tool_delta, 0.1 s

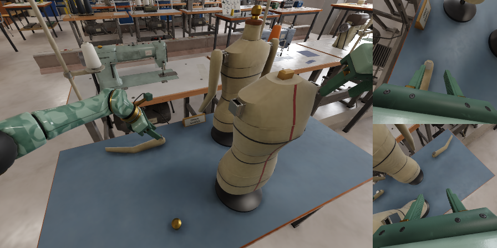R 363 197 342, 4 87 49, 100 0 -7, 56. L -126 462 476, 46 86 23, 44 0 -90, 47. Base. Head -2 41. Camera 560, 0 66 75, 100 0 0

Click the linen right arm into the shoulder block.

R500500500 L476482514501500500500 B500500500
